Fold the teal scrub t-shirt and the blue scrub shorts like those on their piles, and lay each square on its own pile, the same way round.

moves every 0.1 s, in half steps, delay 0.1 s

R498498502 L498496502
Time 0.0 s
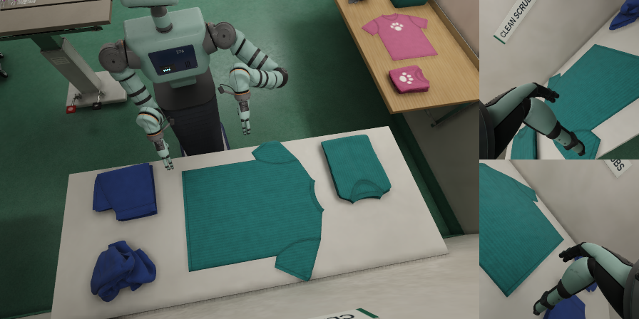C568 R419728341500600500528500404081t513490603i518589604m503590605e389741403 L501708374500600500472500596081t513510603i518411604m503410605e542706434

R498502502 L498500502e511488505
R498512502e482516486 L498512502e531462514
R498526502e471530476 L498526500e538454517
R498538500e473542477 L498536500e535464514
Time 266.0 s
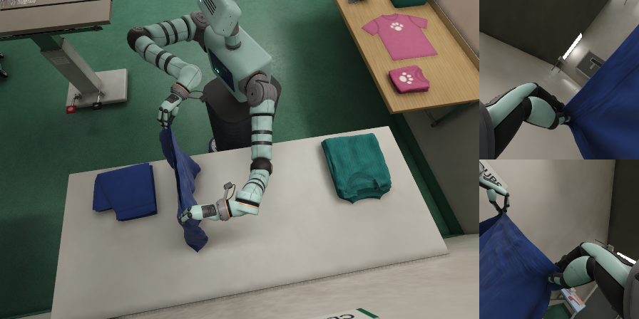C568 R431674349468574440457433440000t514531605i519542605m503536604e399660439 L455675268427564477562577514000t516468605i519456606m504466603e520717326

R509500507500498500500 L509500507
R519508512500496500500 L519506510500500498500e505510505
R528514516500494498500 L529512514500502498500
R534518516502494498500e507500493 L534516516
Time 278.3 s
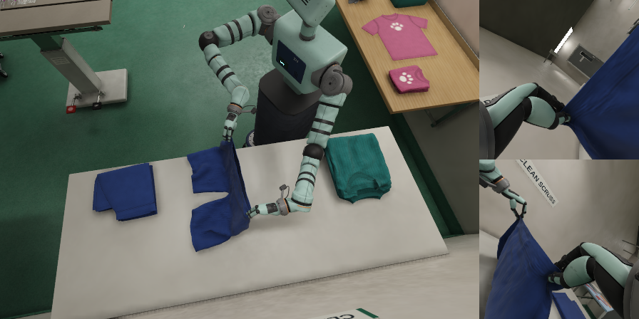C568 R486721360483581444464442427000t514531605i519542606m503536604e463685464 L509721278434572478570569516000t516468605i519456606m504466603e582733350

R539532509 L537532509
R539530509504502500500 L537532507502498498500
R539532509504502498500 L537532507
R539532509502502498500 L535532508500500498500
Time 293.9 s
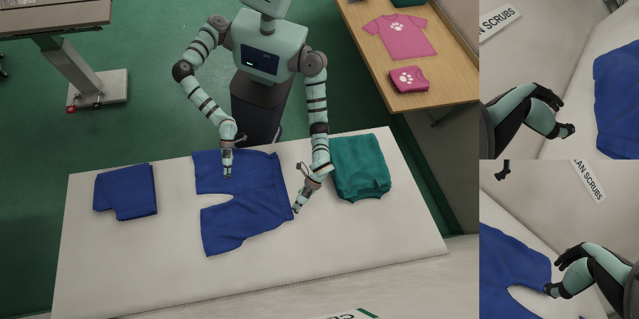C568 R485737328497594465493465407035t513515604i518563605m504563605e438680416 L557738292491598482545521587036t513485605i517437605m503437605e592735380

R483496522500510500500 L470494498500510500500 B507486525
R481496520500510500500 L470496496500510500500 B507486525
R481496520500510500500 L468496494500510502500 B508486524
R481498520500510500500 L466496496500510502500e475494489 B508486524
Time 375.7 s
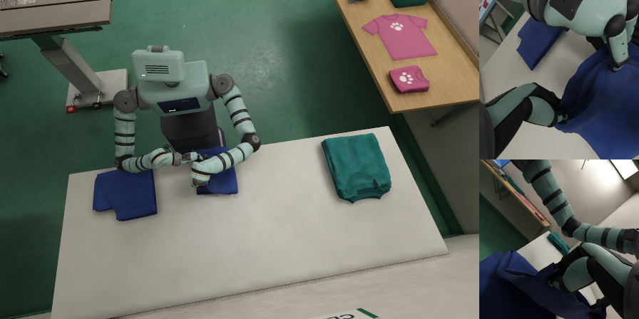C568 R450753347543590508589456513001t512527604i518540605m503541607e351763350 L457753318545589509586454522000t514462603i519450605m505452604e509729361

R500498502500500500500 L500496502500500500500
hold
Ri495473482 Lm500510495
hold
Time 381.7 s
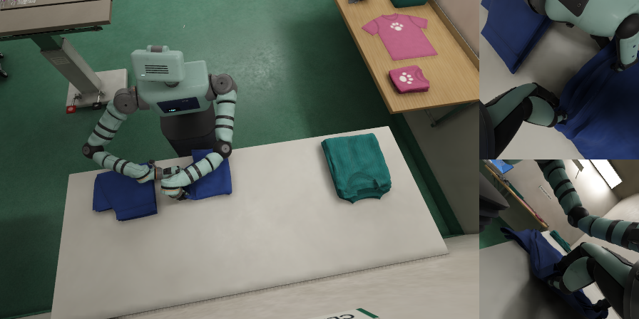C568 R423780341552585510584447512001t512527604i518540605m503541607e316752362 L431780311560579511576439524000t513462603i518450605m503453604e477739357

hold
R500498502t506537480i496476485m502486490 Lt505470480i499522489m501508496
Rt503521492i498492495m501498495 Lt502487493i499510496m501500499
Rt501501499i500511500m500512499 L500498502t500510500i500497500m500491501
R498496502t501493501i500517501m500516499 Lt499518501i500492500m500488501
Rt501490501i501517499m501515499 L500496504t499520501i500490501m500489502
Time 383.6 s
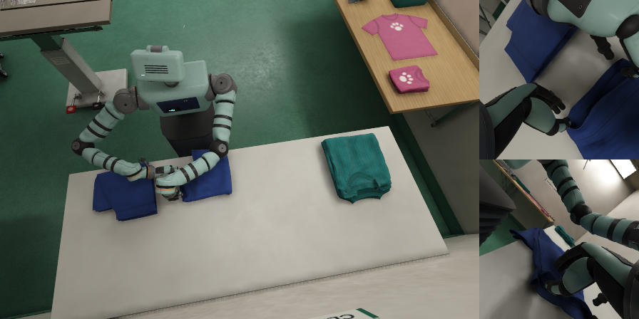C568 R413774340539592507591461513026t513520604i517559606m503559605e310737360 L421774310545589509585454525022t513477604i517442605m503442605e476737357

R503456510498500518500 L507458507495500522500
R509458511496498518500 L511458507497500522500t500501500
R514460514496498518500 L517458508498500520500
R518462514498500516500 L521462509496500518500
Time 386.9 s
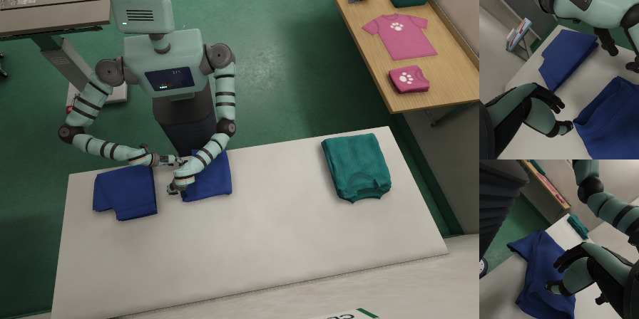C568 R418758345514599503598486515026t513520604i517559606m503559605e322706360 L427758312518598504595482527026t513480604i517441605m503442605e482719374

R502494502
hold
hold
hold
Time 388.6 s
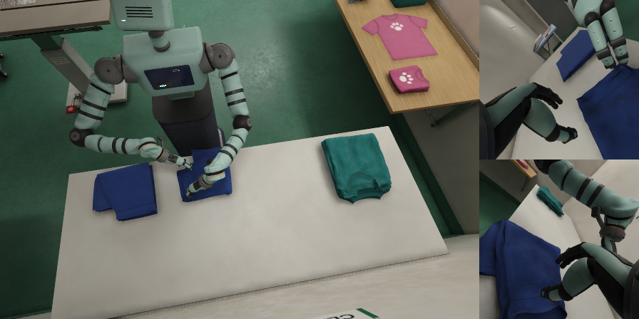C568 R431756341516599493592483465049t513508604i517570606m503570605e331715360 L451755310495600495590507542050t513492604i517430605m503430605e503728386

R525496497498532498500 L544496499494490513500
R523496497498532496500 L540496501494490513500
R522496499498532496500 L540496501495490511500
R520496500498530498500 L538498503495490511500
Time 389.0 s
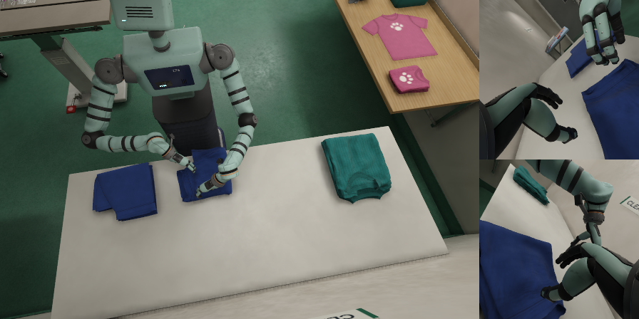C568 R436755339516598489582481446049t513508604i517570606m503570605e336722361 L459755310486599491586517548050t513492604i517429605m503430605e507730390

R520498500496530498500 L538496503495490511500
R520498500494530497500 L536498502493492511500
R520498502492530497500 L534500502493492509500
R518498502490530499500 L534498502493490507500
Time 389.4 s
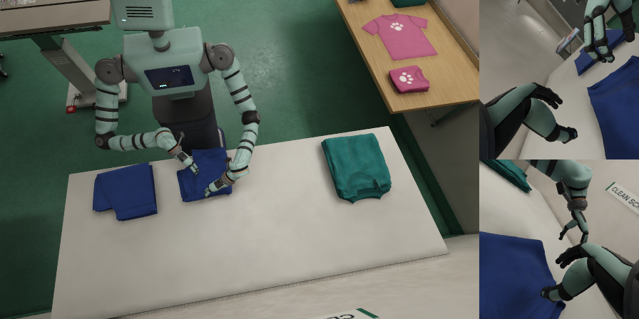C568 R441755339515598484567478429049t513508604i517570606m503570605e345730364 L468755309478596485581526553050t513492604i517429605m503430605e511733396

R518500502490528499500 L534500504493490507500
R518502502488528497500 L532502504493490509500
R518502502488530497500 L530502502493490509500
R518502504490530497500e549522528 L530502504493490507500
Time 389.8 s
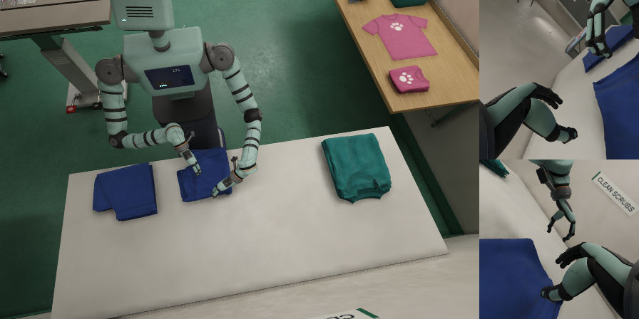C568 R446756338511595472546470417049t513508604i517570606m503570605e358740371 L476756309473594477574535558050t513492604i517429605m503430605e514736402

R516504502490528499500 L528502503491490507500
R516506502488528499500 L528504503491490507500
R516506504488530497500 L526508503493490507500
R516506504490530497500 L526506503493490507500
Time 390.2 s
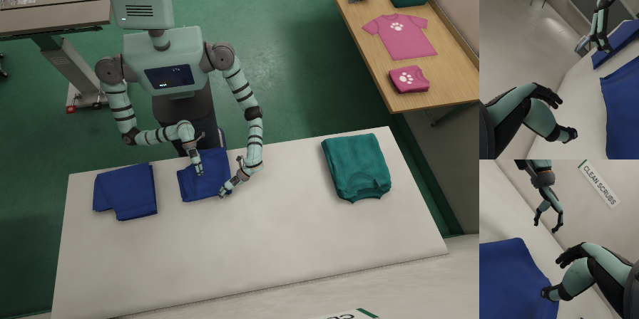C568 R449757338506593464529464411049t513508604i517570606m503570605e366743376 L482757310470591470568542560050t513492604i517429605m503430605e514738406

R516508502490528497500 L524506505493490507500
R514508502490528497500e547506524 L524506505493490507500
R514508504490528497500e546498518 L522508503493490509500
R513508506488528497500e545494513 L520508502493492507500
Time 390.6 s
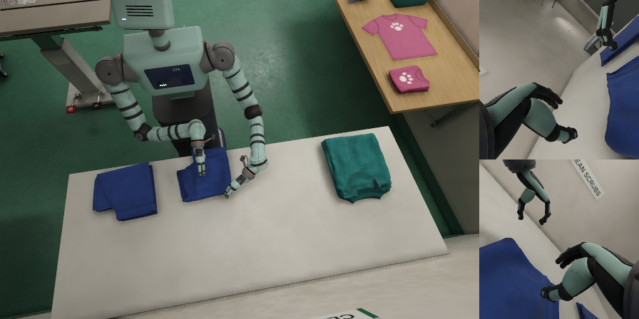C568 R453759338500590457507457410049t513508604i517570606m503570605e378746384 L488759310467587463560549563050t513492604i517429605m503430605e514741410

R511508505490526497500e543490509 L520508504493492507500
R508508503492524499500e539490509 L515506506493492505500
R506506503494518499500e531490508 L509504505495492505500
R504502502494514497500 L506502503496494503500
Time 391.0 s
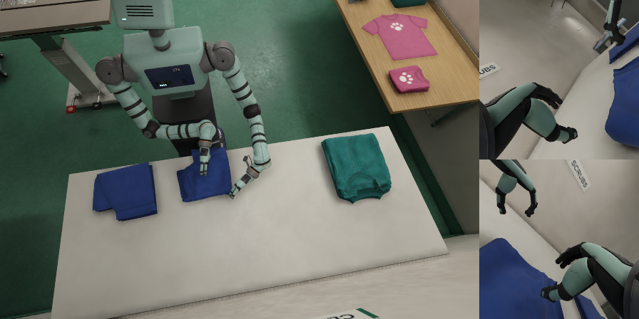C568 R456762339491587451487450414049t513508604i517570606m503570605e389744387 L493762310464583456552556564050t513492604i517429605m503430605e512744414

L504500502
R498498504
R498498502
hold
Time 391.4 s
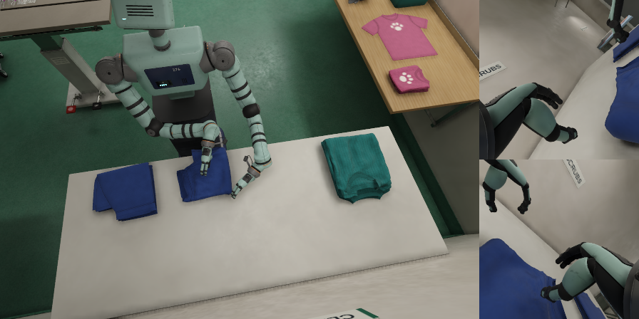C568 R456763339489586450482448416049t513508604i517570606m503570605e390744388 L494762310464581454550558564050t513492604i517429605m503430605e512745415

hold
hold
R496496502 L496496502
R494496501 L492496501
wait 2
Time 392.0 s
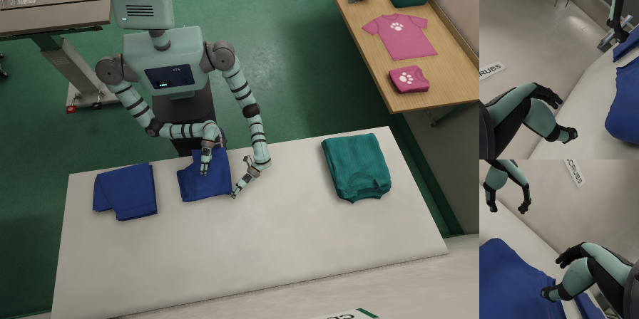C568 R456763339489586450482448416049t513508604i517570606m503570605e390744388 L493762310464581454550558564050t513492604i517429605m503430605e512745415

hold
B499501499
B497506494
B493514485
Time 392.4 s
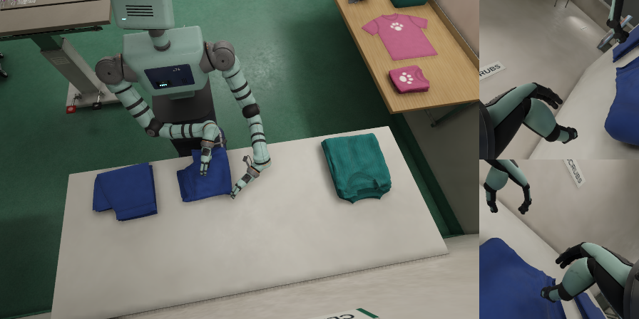C568 R455763339489586450482449416049t513508604i517570606m503570605e390744388 L493762310464582454551558564050t513492604i517429605m503430605e512745415

B489523476
B486531469
L507496505 B483538462
B480544455
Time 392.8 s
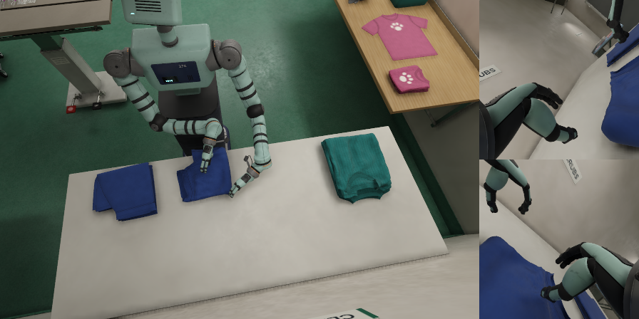C568 R457762343486586451475449418049t513508604i517570606m503570605e395744396 L492762312461582457556558560050t513492604i517429605m503430605e518745415

B478549449
B476554445
B474558441
B474561438
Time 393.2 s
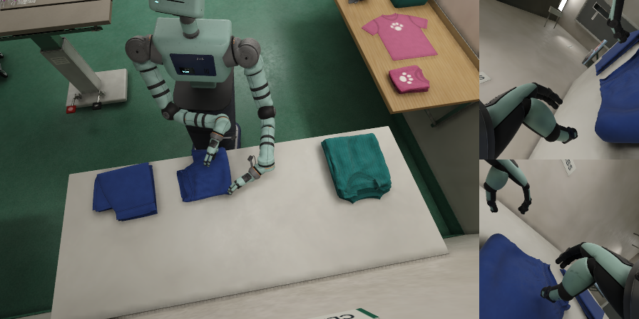C568 R461763351478586454462449423049t513508604i517570606m503570605e408744413 L491762315454582464565558550050t513492604i517429605m503430605e533745412

B473562437
B473561438
B474560439
B475558441
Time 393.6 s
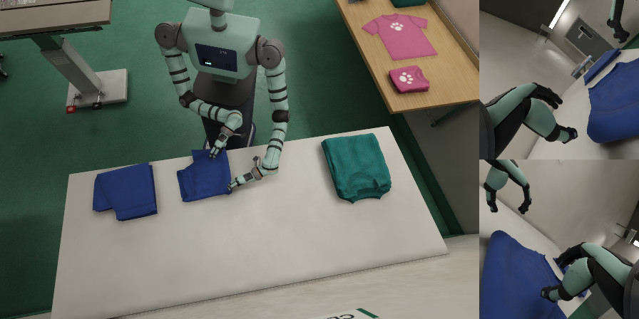C568 R470762361468586460447448433049t513508604i517570606m503570605e433744435 L491762319448581475574558534050t513492604i517429605m503430605e554745404

B476554445
B478550450
B480544455
B483537461
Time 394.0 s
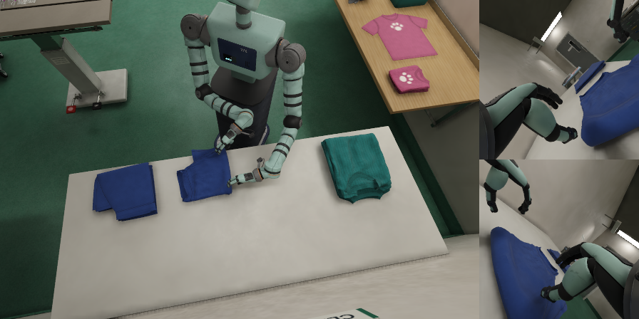C568 R476763366462586465438448441049t513508604i517570606m503570605e448744444 L491762322445581483578558524050t513492604i517429605m503430605e564745398

B486530469
B490522477
B494514486
B497506494
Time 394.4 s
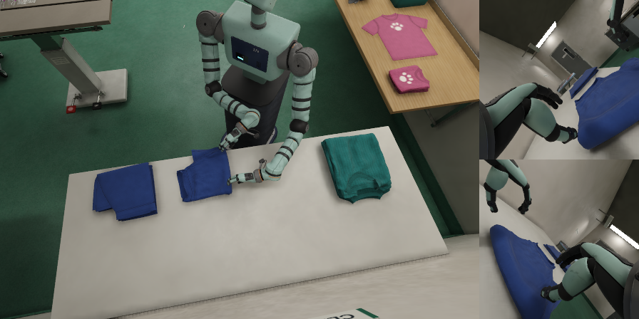C568 R480763369459586468433448447049t513508604i517570606m503570605e460744449 L491762323443581488580558517050t513492604i517429605m503430605e571745392

hold
hold
hold
hold
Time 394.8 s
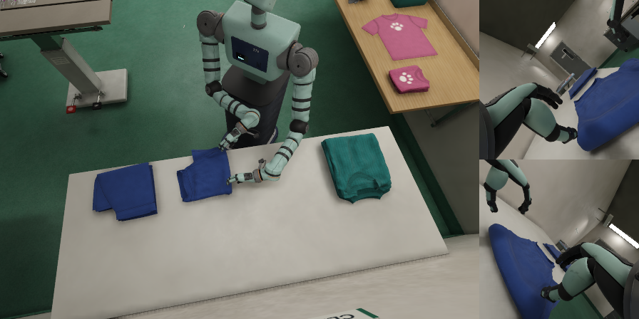C568 R480763370460586468432449447049t513508604i517570606m503570605e462744450 L490762323443582488580558516050t513492604i517429605m503430605e572745391

hold
hold
hold
hold
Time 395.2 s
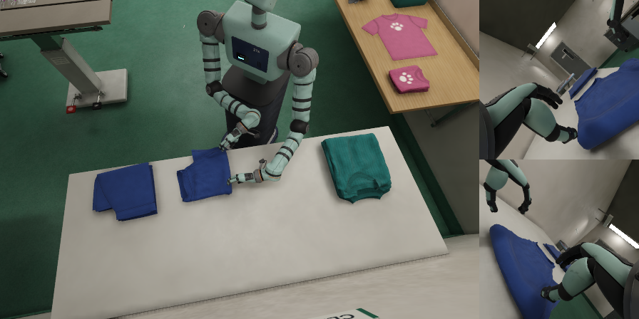C568 R480763369459586468432448447049t513508604i517570606m503570605e462744450 L491762323443581488580558516050t513492604i517429605m503430605e572745391

R498504504 L498504504
R498512502e493496495 L498512502
R496520502e487492488 L496518502
R494526501e485490488 L492524501
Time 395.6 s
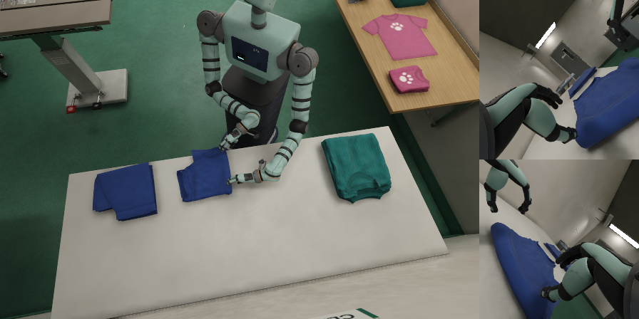C568 R480765369459586468432448447049t513508604i517570606m503570605e461744449 L490765323443581488580558516050t513492604i517429605m503430605e572745392

R492530501500502500500e487490488 L492530501
R492532501e490490487 L492532503500502498500
R492534501e490490487 L492532503
R494534501e490488487 L492532501
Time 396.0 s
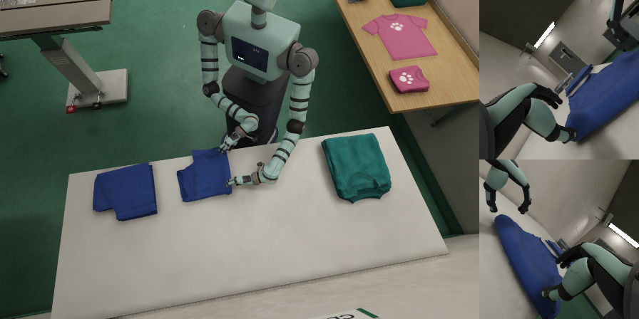C568 R479773369459585469432448448049t513508604i517570606m503570605e459742447 L489772323443582489580558516050t513492604i517429605m503430605e568746392

R494530501500502498500e492488485 L492530501
R494526503e495488487 L494526501
R496520503e497490490 L496520502
R496514502e499490492 L496514503
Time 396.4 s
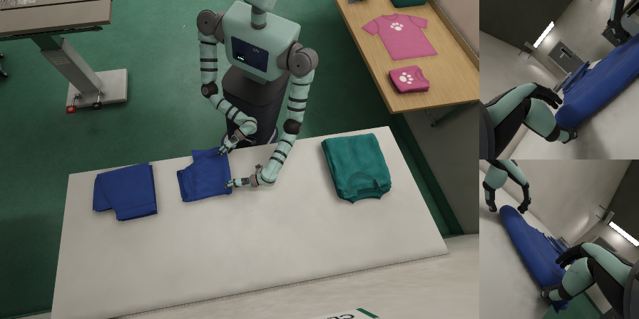C568 R477780369459586469431448449049t513508604i517570606m503570605e457740444 L487779323443582489580558516050t513492604i517429605m503430605e564746392

R498506502e499496494
L498498502
Rt500499500
hold
Rt499498500
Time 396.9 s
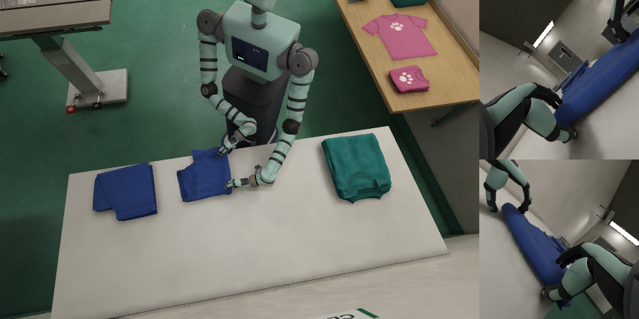C568 R477781369459586469431449449048t513509604i517570606m503570605e457739443 L487781323444582489580557516049t513491604i517429605m503430605e563746392

Rt499497500
R498498502t500505500i500496500m500495500 L500498502500502500500t500494500i500505500m500505500
R496500502 L498500502
R496502500i500496500m500495500e497490490 L496500502i500505500m500505500
R496500500t500504500i500495500m500495500e495486487 L494498501t500496500i500505500m500505500
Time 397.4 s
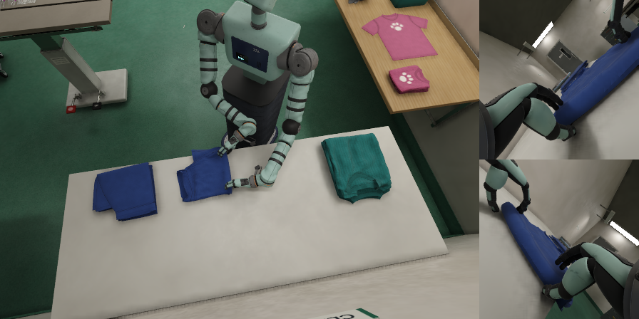C568 R476782369459586469431449449040t513514604i517567606m503566605e456738443 L486782323444582490581557515040t513486604i517434605m503434605e562745391

R496500500t500504500i500495500m500495500e497490492 L494498501t500496500i500505500m500505500
R496500500i500494500m500495500 L496500502t500496500i500505500m500505500
R496500500t500503500i500494500m500495500 L496500502t500496500i500505500m500505500
R494500499t500503500i500494500m500495500 L496500502t500496500i500505500m500505500
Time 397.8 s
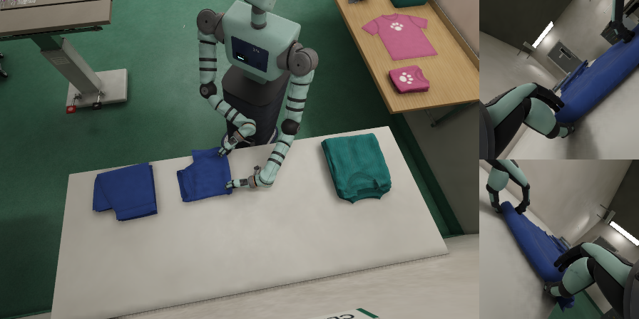C568 R476782368459586469431449449030t513518604i517561606m503561605e456737441 L485782322444582490581557515031t513483604i517439605m503439605e561745391

R494500499t500503500i500494500m500495500 L496500503t500496500i500506500m500506500
R494500499t500503500i500493500m500495500 L494500503t500496500i500506500m500506500
R494500499t500503500i500493500m500495500 L494500501t500496500i500506500m500506500
R496502500t499503501i500493500m500495500 L496500502t500496500i500506500m500506500
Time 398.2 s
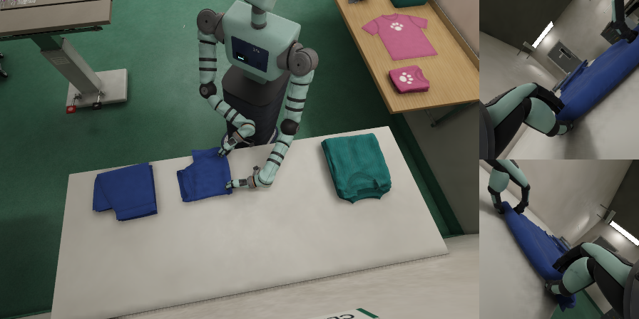C568 R475783367459586469431449449019t513522604i517553606m503554605e455736441 L484783322444582489581557515019t513478604i517446606m503447606e560744391

R496502502t499504500i500493499m500495500 L496500502t499496500i500506500m500506500
R496502502t499504500i500492499m500494500 L494502501t499496500i500507499m500507499
R494504499t499505500i500492499m500494500 L494502501t500495500i500507499m500507499
R494502499m500494499 L494502501t500495500i500507499m500507499
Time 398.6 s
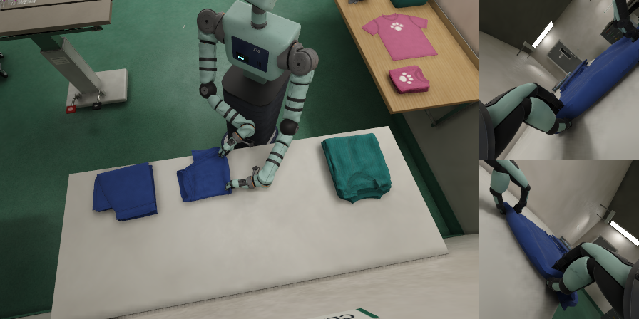C568 R474784367459586469431449449010t513526604i518547606m503549606e455736441 L484783322443582490580557515010t513474605i518452606m503452606e559744390

R494502499i500493498m500493499 Lt500495500i500506500
Rt499500500i500497499m500493499 L496502502t500500499i500507499m500507499
Rm500493499 Lt501491497i499508497m501505497
Rt499503499m500496498 Lt503475490i498518492m501511494
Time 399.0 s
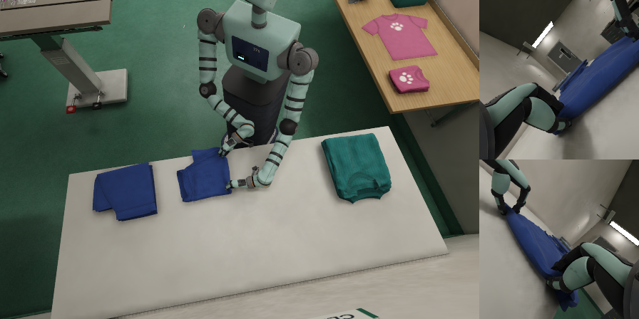C568 R474783367459586469431449449007t513526605i518545606m503545607e455736441 L483783322443582489580558515007t512474605i518454606m503455607e558744390

Rt501518494i499488495m501493495 Lt505462480i497525485m501515491
Rt503532485i498479489m501488492 Lt506459477i497527484m501516491
Rt505541477i497472484m502484491
Rt504539477m500485491
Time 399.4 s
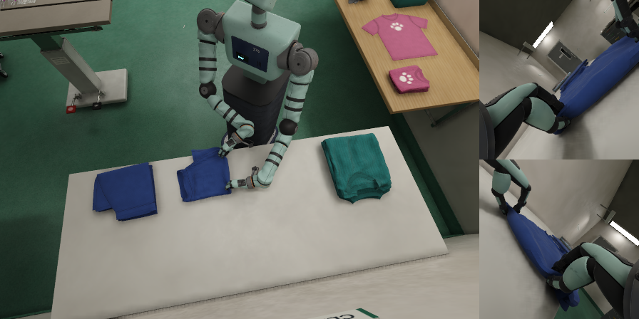C568 R474784367459586469431449449003t514528604i518543605m506544605e455736441 L483783322443582489580558515003t512471604i518456606m504455606e558744390

Li497528484
Rt505540476i497473484m501484491 Lt506461476m500517490
hold
Ri497473483 Lt506460476i497529483
Rt505541476i497473483m502484491
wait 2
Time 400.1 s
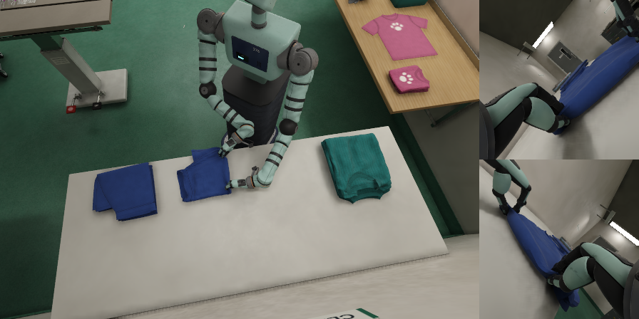C568 R474784367459586469431448449002t514528605i518542605m503543606e455736441 L483783322443582489580558515003t512471605i518456606m504456606e558744390

Ri497473483m502484490
R498498504 L500500502
R498492504 L500494502
R498484504 L500486500
R498474504 L500476500
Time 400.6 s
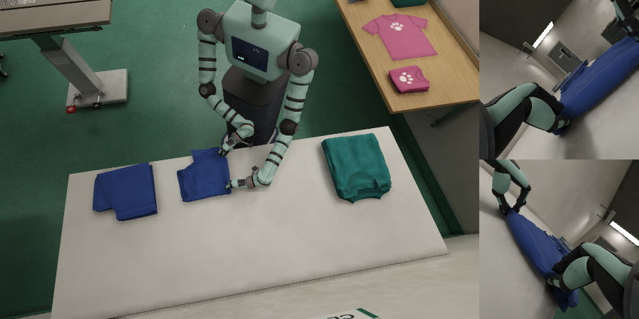C568 R473782367459586469431449449002t514528605i518542605m503543606e454736441 L483782322443582490580557515002t512471605i518457606m504456606e559744390

R498468504e487492494 L498468502
R498464504e485488490 L498462502
R496462503 L496460502
R494462501 L496462502
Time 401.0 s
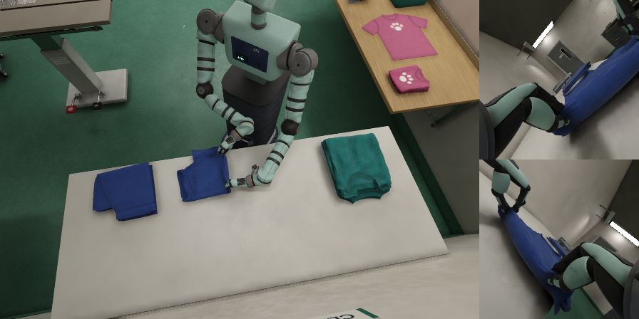C568 R473776367459586469431449449002t514528605i518542605m503542606e452735440 L482776322444582490581557515002t512471605i518457606m504456606e561744390

R494462501 L494462501
R492462501 L492462499
R490462501 L492462499
R490464501 L490460499
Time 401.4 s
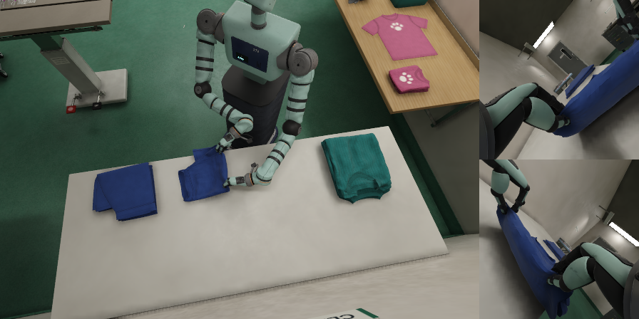C568 R471767366459586469431449448002t514528605i518542605m503542606e448734441 L481767321444582490581557515002t512471605i518457606m504456606e563743388

R490466501e487490494 L490462499
R488468499 L490466501
R490472499 L490472501
R494478501 L492478501
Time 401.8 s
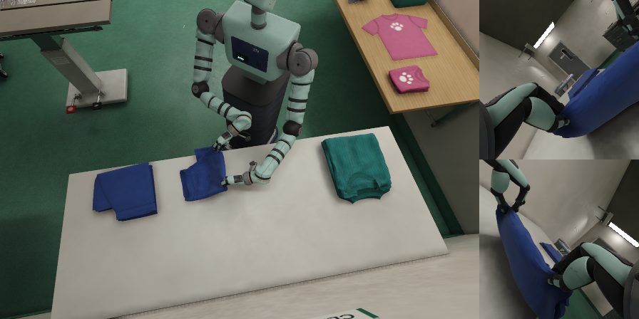C568 R469761365459586469431449449002t514528605i518542605m503542606e446733440 L479761321444582490581557515002t512471605i518457606m504456606e563741387

R496484503t505542475 L496484502
R498492504 L498490502
hold
hold
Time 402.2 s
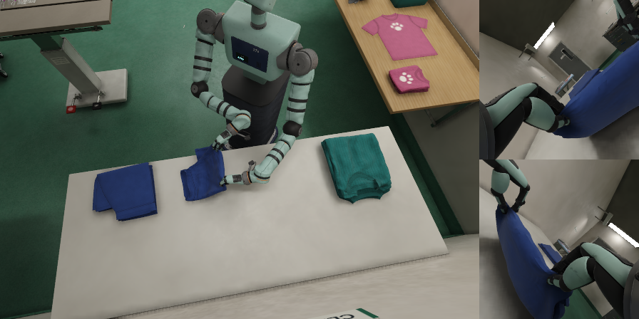C568 R468759365459586469431449449002t514528605i518542605m503542606e445733440 L478759320444582490581557515002t512471605i518457606m504456606e562741386

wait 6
R496488502 L496486502
R490478501 L490478501
R486470500 L486470498500498500500
R482464500 L482462498
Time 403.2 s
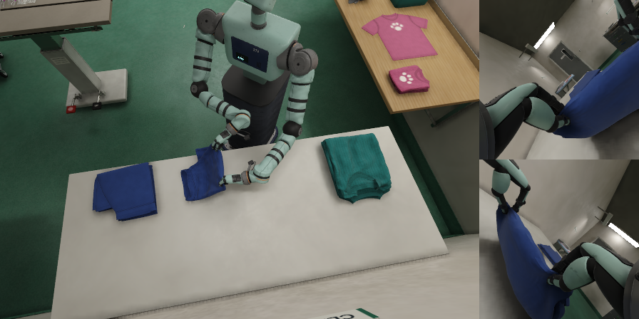C568 R467757365459586469431449449002t514528605i518542605m503542606e445733440 L477757320444582490581557515002t512471605i518457606m504456606e562740385

R480458500e479484493 L480458500
R478454497500498502500 L480454500
R476454497 L480454498
R476454499 L478454497498498500500
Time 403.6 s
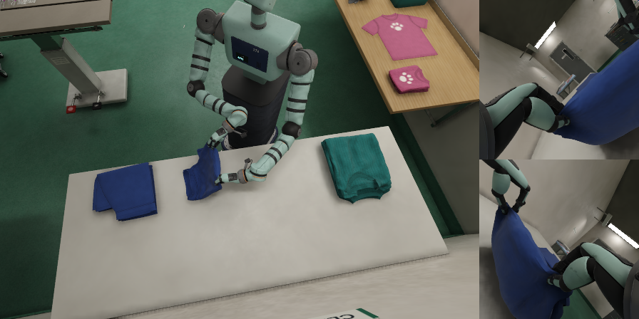C568 R463749364459586469432449448002t514528605i518542605m503542606e440730439 L472749319444582489580557516002t512471605i518457606m504456606e560737382

R476454499498500500500 L480454500
R476454499498498500500 L482454500500498500500
R476454499500496500500e473476493 L480454500500496500500
R474456499500496500500e469472492 L480454500500496500500
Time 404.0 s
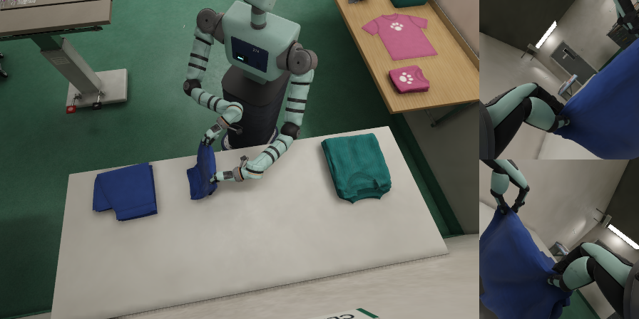C568 R458739363460586468432448448002t514528605i518542605m503542606e436727438 L468740318444582488580557517002t512471605i518457606m504456606e558733378

R474454499500494500500 L478452499500494500500
R474454501500494502500 L478452501498494500500
R472452501500494502500 L480452502498494502500
R472454501500494500500 L482454502500492502500
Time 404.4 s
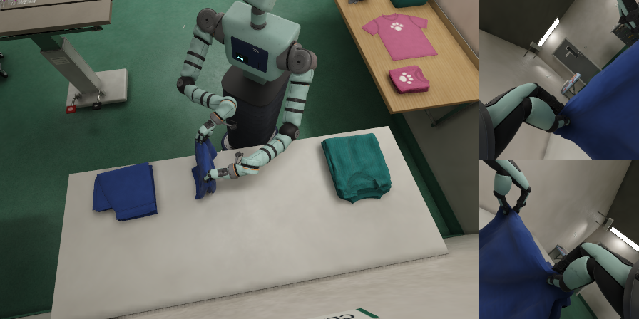C568 R451729362461586466435448444002t514528605i518542605m503542606e428721438 L462729317445582486580557520002t512471605i518457606m504456606e554728375

R472456499500494500500 L484456502500492500500
R472460499500492500500e461462503 L485458504500492500500
R470462498500490500500e457458505 L489460505500492500500
R470464498498490500500e457460509 L495464507498490500500
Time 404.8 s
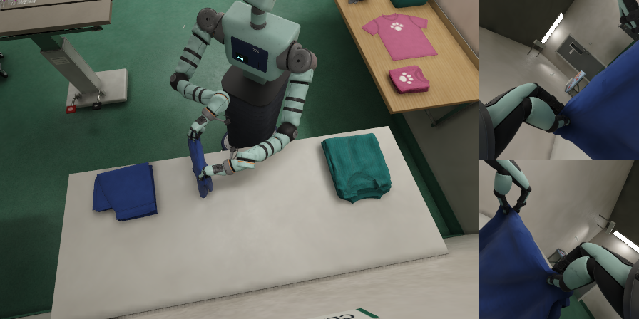C568 R445720361463586464438449440001t514528605i518542605m503542606e420714438 L459720317446582483578557526002t512471605i518457606m504456606e552725373

R470468498498486500500 L497468510498484500500
R470468498500480500500 L499468512500480500500
R470468498500478500500 L500468514500480500500
R470470496500478500500 L502470514500478502500
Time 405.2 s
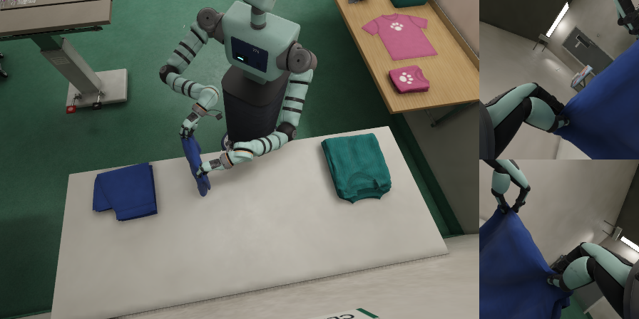C568 R439714359467586460445448434001t514528605i518542605m503542606e412707441 L458714318448582477575557534002t512471604i518457606m504456606e551725373

R470474496500478500500 L503474512500478500500
R470476494500478500500 L502476514498478500500
R472480495500478500500 L502480514498478500500
R474486495500478500500 L502486514500478500500e471512521
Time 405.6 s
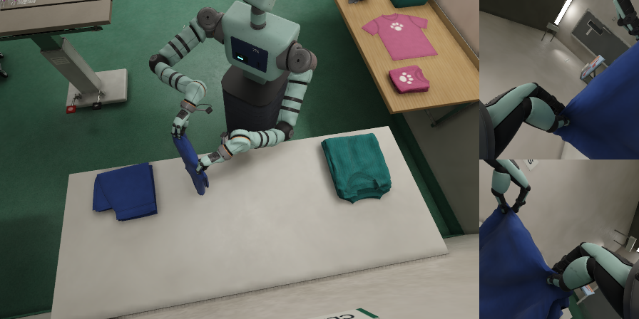C568 R432709357475586455458449425001t515528605i518542605m503542606e401697450 L459709320453582467567557547002t512471605i518457606m504457606e547728376

R476488495498478500500 L502490514500478500500m500516491
R478492495498478500500 L502492516500478500500
R479494493500478500500 L504492517500478500500t507459476
R479494493500480500500 L506492519498478500500m501517490e487506510
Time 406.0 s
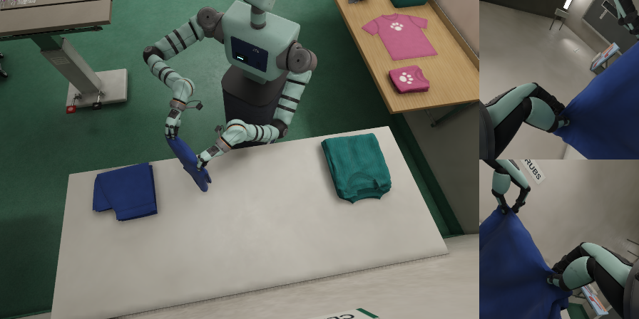C568 R427707356482585451470448420001t515528605i518542605m503541606e397694455 L459707323459582461559557557002t512472605i518457606m504457606e542730380

R483494494500480500500 L506494521498480500500e496500502
R485494492500478500500 L506494519500480500500t507459475e496496498
R487494492500480500500 L504494517500480500500i496528483e492496501
R487496494500482500500 L504494517500482500500t507458475e488498503
